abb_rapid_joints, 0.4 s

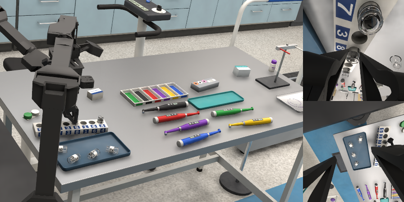R joints 61 12 71 -1 98 60, 266 -110 257, 0 -2 -100, 0 100 -2, 66. L joints 59 34 82 -25 49 61, 397 33 41, 43 -9 -90, 21 98 0, 21. Camera -308 -1222 930, 56 68 -47, 82 -55 17
T_ROB_R: MoveAbsJ [60.5,11.7,70.9,-0.6,98.1,60.3], vmax, fine, tool0;
T_ROB_R: g_MoveTo 66.0;
T_ROB_L: MoveAbsJ [59.1,34.0,81.9,-25.0,48.6,61.4], vmax, fine, tool0;
T_ROB_L: g_MoveTo 21.3;

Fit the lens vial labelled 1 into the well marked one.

T_ROB_L: MoveAbsJ [58.9,32.6,79.2,-23.6,52.6,58.5], vmax, fine, tool0;
T_ROB_L: g_MoveTo 16.5;
